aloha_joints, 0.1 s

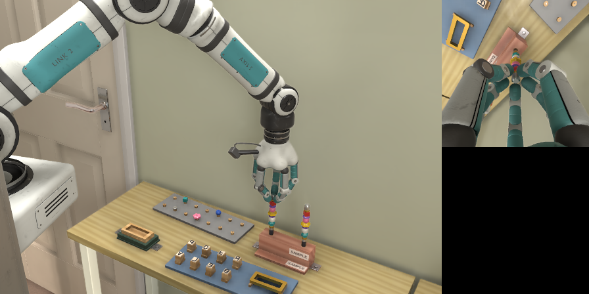R joints 46 49 85 0 45 -13, 484 -440 173, 0 0 -100, 83 -55 0, 19, tips 0 -18 147, 16 -5 146, 10 14 146, -11 14 146, -17 -5 146. Torso joints 814. Base. Camera -585 -613 832, 86 25 -44, 28 -96 0
[0.805, 0.863, 1.484, 0.002, 0.794, -0.223, 0.12, 0.000, -0.018, 0.147, 0.016, -0.005, 0.146, 0.010, 0.014, 0.146, -0.011, 0.014, 0.146, -0.017, -0.005, 0.146, 0.814, 0.000, 0.000, 0.000]

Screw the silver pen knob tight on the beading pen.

[0.805, 0.865, 1.479, 0.002, 0.798, -0.685, 0.12, 0.000, -0.017, 0.146, 0.017, -0.005, 0.146, 0.010, 0.014, 0.146, -0.011, 0.014, 0.146, -0.017, -0.006, 0.146, 0.813, 0.000, 0.000, 0.000]
